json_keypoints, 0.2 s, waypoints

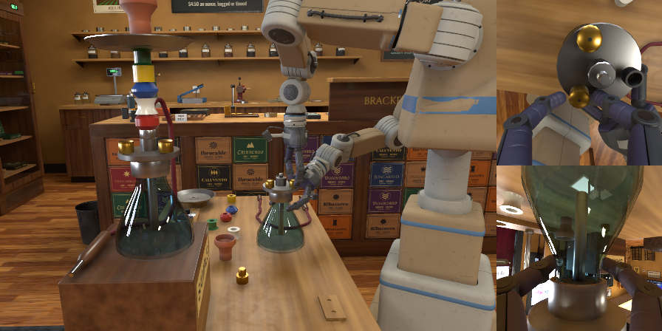R 402 141 121, 30 84 -46, -94 34 0, 48, tips 0 -33 146, 0 32 146. L 366 144 198, 0 0 -100, 67 -75 0, 31, tips 0 24 146, 0 -23 147. Base. Camera -4 1048 462, 48 -85 -22, -87 -49 -1
{"right": {"points": [365.7, 40.4, 175.7, 434.3, 128.9, 120.6, 370.0, 152.3, 120.6], "thumb": [0.0, -33.1, 145.6], "index": [0.0, 32.0, 146.3]}, "left": {"points": [365.9, 144.2, 318.3, 382.7, 125.6, 198.3, 349.1, 163.3, 198.3], "thumb": [0.0, 23.8, 146.2], "index": [0.0, -23.4, 146.7]}, "base": [0.0, 0.0, 0.000]}

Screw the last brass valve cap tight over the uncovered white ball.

{"right": {"points": [366.4, 39.3, 173.5, 427.9, 129.9, 117.3, 376.8, 148.3, 117.4], "thumb": [0.0, -8.7, 138.1], "index": [0.0, -1.3, 135.2]}, "left": {"points": [366.0, 145.1, 318.4, 380.3, 128.2, 198.5, 351.9, 160.9, 198.3], "thumb": [0.0, 18.8, 146.2], "index": [0.0, -18.4, 146.7]}, "base": [-0.1, 0.1, 0.000]}
